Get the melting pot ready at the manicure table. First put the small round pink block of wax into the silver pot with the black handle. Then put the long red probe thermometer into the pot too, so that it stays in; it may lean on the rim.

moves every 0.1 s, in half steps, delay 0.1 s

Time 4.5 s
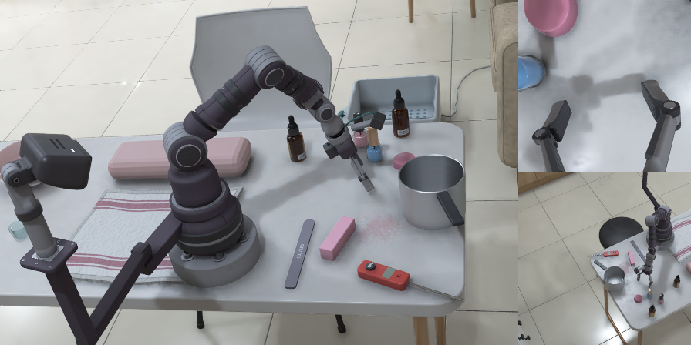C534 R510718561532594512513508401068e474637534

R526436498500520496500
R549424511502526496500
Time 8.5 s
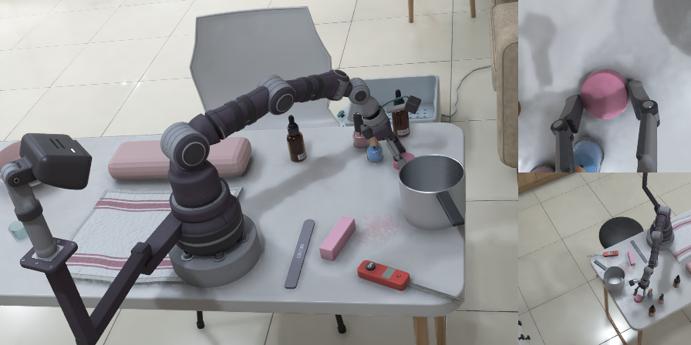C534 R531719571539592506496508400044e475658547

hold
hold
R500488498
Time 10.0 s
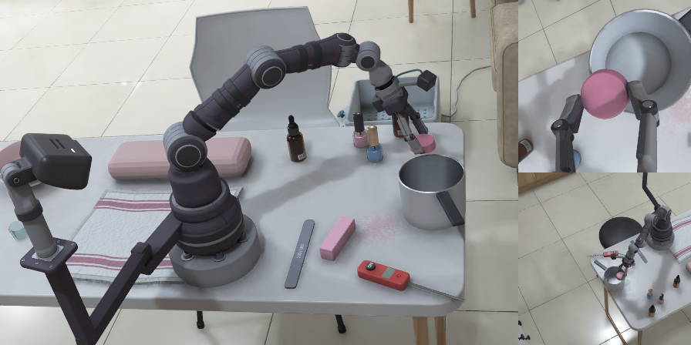C534 R536689540539592493464508407043e474636532

R507506454
R504504476
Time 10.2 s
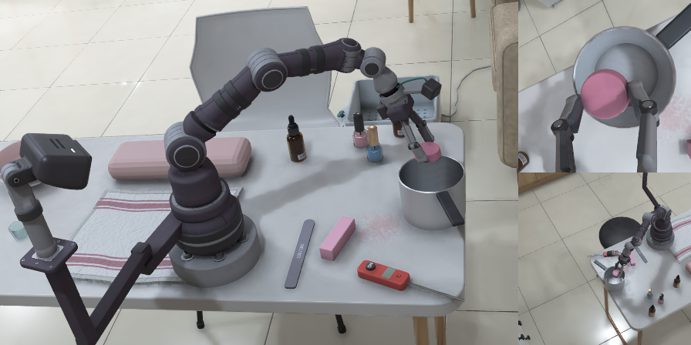C534 R537690534538592492460508409043e474636529

R501502490500502500500
R500502496
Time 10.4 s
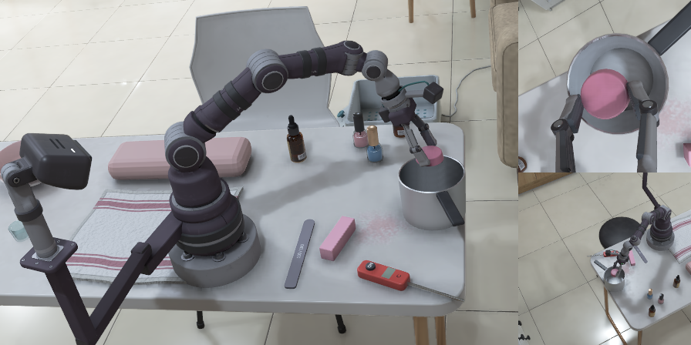C534 R537690532538592491459508409043e475636528

hold
hold
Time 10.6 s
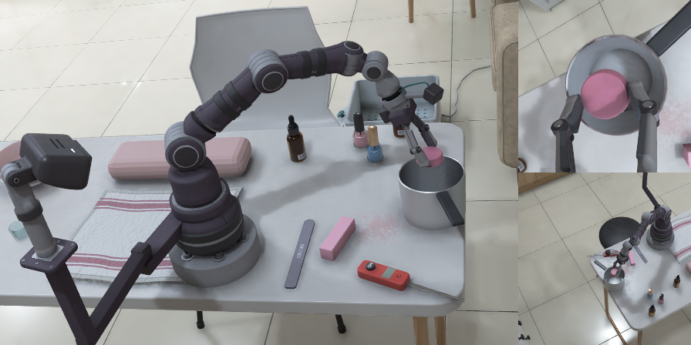C534 R537690532538592491458508409043e475636528

hold
R500510500
R500526498
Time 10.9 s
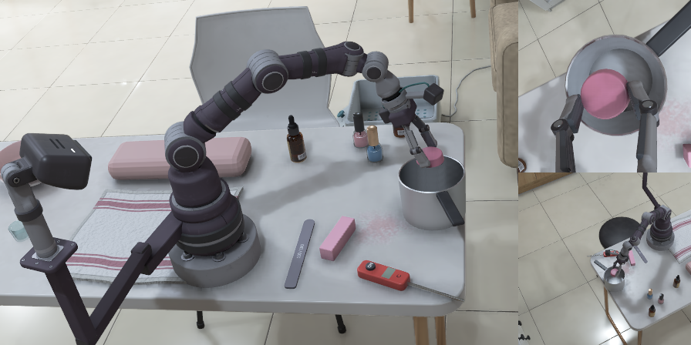C534 R537690532538592491458508409043e475636528

R502554496
R506578494
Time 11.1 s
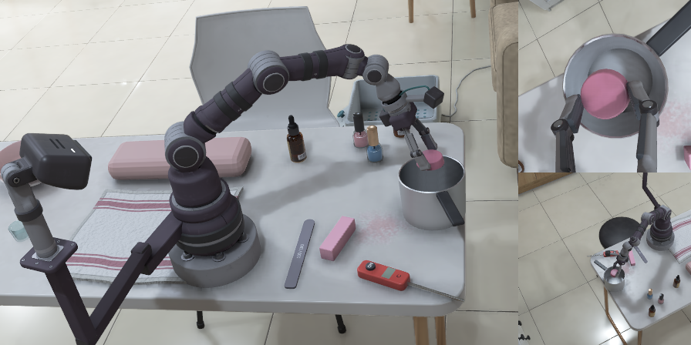C534 R537693532538592491458508409043e475637528

R506594494
R506598496
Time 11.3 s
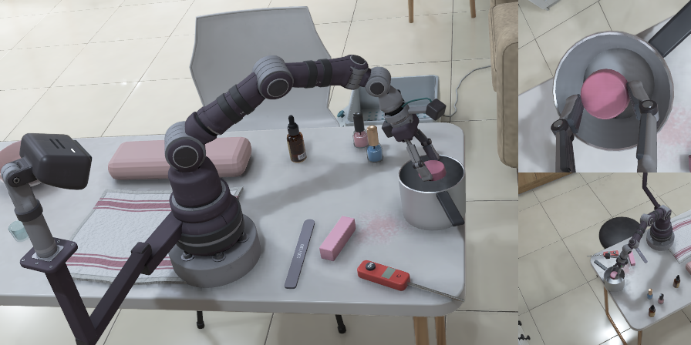C534 R538700531538592491458508409043e476639527

R506588498
R506574500
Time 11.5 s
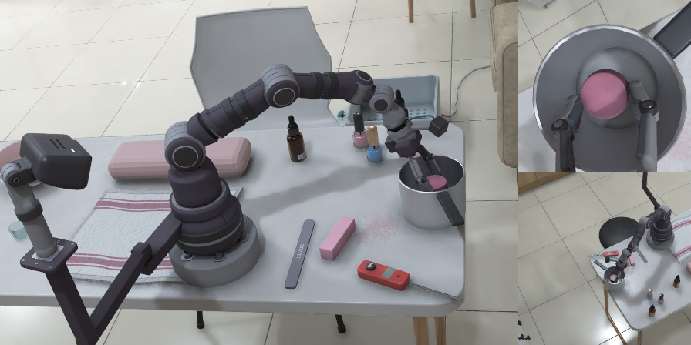C534 R538708531538592491458508409043e478643527

R504554502
R502536502
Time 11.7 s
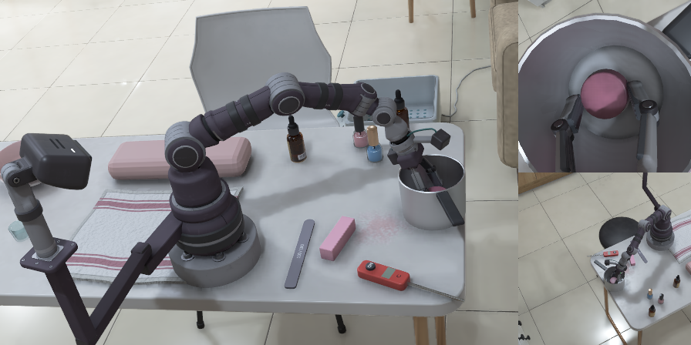C534 R539714531538592491458508409043e480648527

R500520502
hold
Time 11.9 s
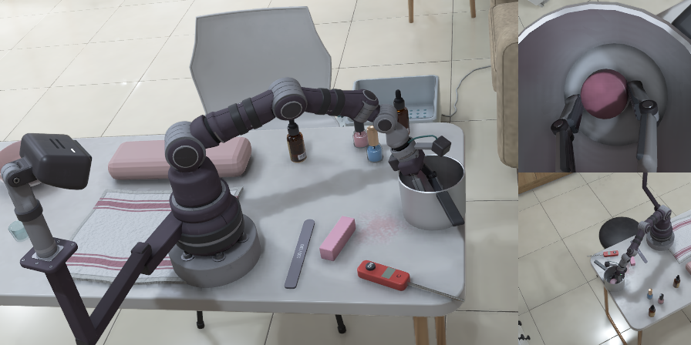C534 R539717531538592491458508409043e481650528

hold
hold
